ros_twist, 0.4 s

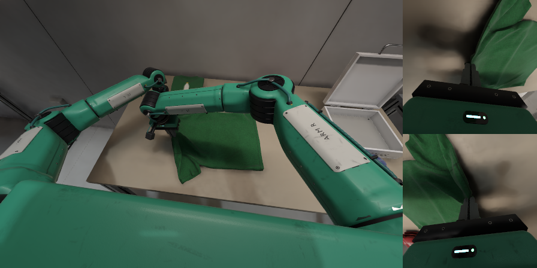R 516 198 883, 11 -17 -98, 1 99 -17, 3. L 625 221 883, -10 -28 -96, 2 -96 27, 2. Base. Head 8 55. Camera 128 12 1475, 56 8 -82, 14 -99 0

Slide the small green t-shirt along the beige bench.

right_twist: {linear: {x: -0.003, y: 0.028, z: -0.019}, angular: {x: 0.02, y: 0.01, z: 0.00}}
right_gripper: {position: 0.001}
left_twist: {linear: {x: -0.003, y: 0.027, z: -0.020}, angular: {x: 0.00, y: 0.00, z: 0.00}}
left_gripper: {position: 0.000}
cmd_vel: {linear: {x: 0.000, y: 0.000}, angular: {z: 0.000}}
head: {pan: 0.00, tilt: 0.00}
